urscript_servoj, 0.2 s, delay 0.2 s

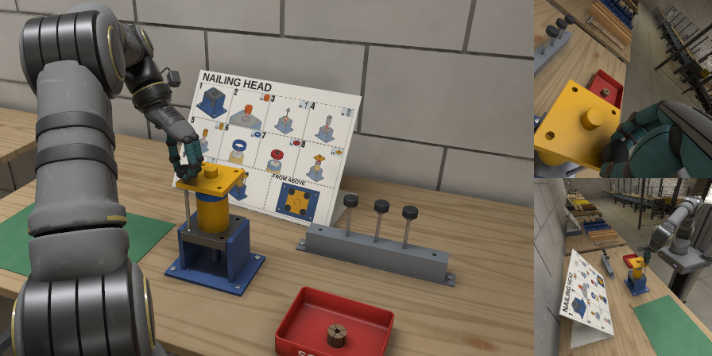R joints -37 38 -10 70 -17 100 140, 459 148 223, 1 1 -100, -37 -93 -1, 22, tips 13 22 105, 21 57 106, 5 57 105. Torso joints 569. Base. Camera -177 -264 605, 82 33 -47, 38 -92 0
servoj([-0.6466, 0.6690, -0.1832, 1.2212, -0.2966, 1.7498, 2.4424])
rq_move(186)
set_thumb([0.013, 0.022, 0.105])
set_index([0.021, 0.057, 0.106])
set_middle([0.005, 0.057, 0.105])
set_torso([0.569])
set_base([0.000, 0.000, 0.0000])

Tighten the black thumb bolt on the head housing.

servoj([-0.7024, 0.3583, -0.1138, 1.6883, -0.6343, 1.2632, 1.9514])
rq_move(160)
set_thumb([0.013, 0.017, 0.105])
set_index([0.021, 0.062, 0.106])
set_middle([0.005, 0.062, 0.105])
